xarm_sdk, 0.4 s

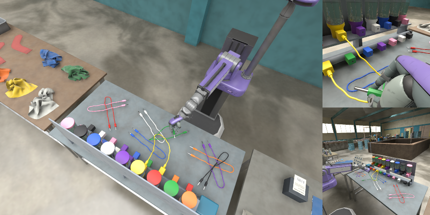R 691 -98 162, 45 32 -83, 56 -83 -2, 0, tips 14 36 121, 16 59 122, 7 33 70, -8 29 64, -17 31 56. Base. Camera 1257 62 1309, -50 -25 -83, -52 85 6
arm.set_servo_cartesian([691.5, -98.4, 162.3, -178.5, -33.5, 33.0])
arm.set_gripper_position(0)
arm.move_thumb(14.1, 36.0, 120.9)
arm.move_index(16.4, 59.0, 121.7)
arm.move_middle(6.6, 32.5, 69.7)
arm.move_ring(-7.8, 28.9, 64.2)
arm.move_little(-16.8, 31.3, 56.3)
base.move(0.0, 0.0, 0.0)

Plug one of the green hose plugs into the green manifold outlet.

arm.set_servo_cartesian([677.9, -202.0, 191.8, -180.3, -33.8, 6.0])
arm.move_thumb(20.0, 67.7, 103.8)
arm.move_index(22.2, 26.3, 105.7)
arm.move_middle(6.6, 32.5, 69.6)
arm.move_ring(-8.1, 28.3, 62.9)
arm.move_little(-15.8, 31.5, 56.7)
base.move(-0.1, 0.1, 0.0)
